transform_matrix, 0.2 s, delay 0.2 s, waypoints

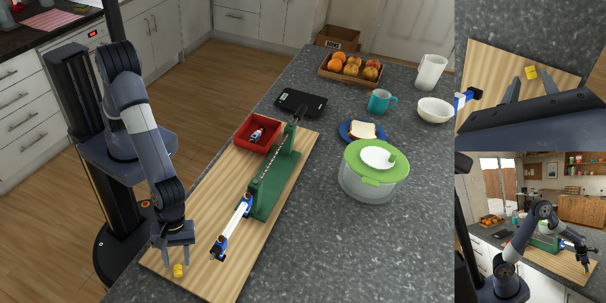R 528 -250 61, 20 -22 -95, -74 -67 0, 44. Base. Camera 894 -537 899, -42 60 -69, 82 58 1
matrix: 0.643 -0.739 0.202 0.528 -0.704 -0.674 -0.223 -0.250 0.302 0.001 -0.953 0.061; gripper: 0.044
base: 0.000 0.000 0.000

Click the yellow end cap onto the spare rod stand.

matrix: 0.643 -0.739 0.202 0.530 -0.704 -0.674 -0.224 -0.254 0.301 0.001 -0.954 0.049
